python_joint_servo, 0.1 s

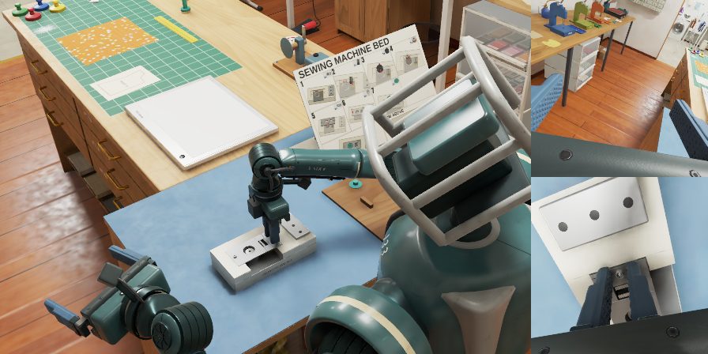R joints 66 18 -63 80 -116 103 163, 520 -88 61, 0 0 -100, -94 35 0, 17. L joints -4 63 55 138 -117 74 32, 398 415 405, 99 5 -17, 6 -100 7, 110. Torso joints 406. Base. Camera -286 704 1082, 57 -56 -60, -74 -67 -8
right.servo_j([1.159, 0.322, -1.101, 1.388, -2.026, 1.806, 2.852])
right.gripper.move(0.017)
left.servo_j([-0.070, 1.107, 0.962, 2.409, -2.048, 1.285, 0.550])
left.gripper.move(0.110)
torso.move(0.406)
base.move(0.000, 0.000, 0.000)

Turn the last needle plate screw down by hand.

right.servo_j([1.160, 0.322, -1.100, 1.388, -2.025, 1.808, 2.852])
right.gripper.move(0.023)
